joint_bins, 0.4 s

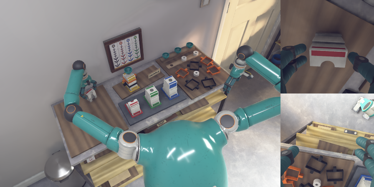R joints 138 119 -83 121 116 -108 -87, 342 -407 182, 1 0 -100, -53 85 -1, 99, tips 0 -59 145, 12 57 147, -12 57 147. L joints 106 79 -66 68 -85 98 -37, 591 435 79, 0 0 -100, 63 -78 0, 72, tips 0 45 145, 12 -44 147, -12 -44 147. Torso joints 376. Base. Camera -364 192 1117, 64 -6 -77, -19 -98 -8

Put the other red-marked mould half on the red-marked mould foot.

128 128 128 128 128 128 128 200 128 128 128 128 128 128 128 128 128 127 128 128 129 128 127 128 128 128 124 128 128 132 128 128 132 128 128 128 128 128
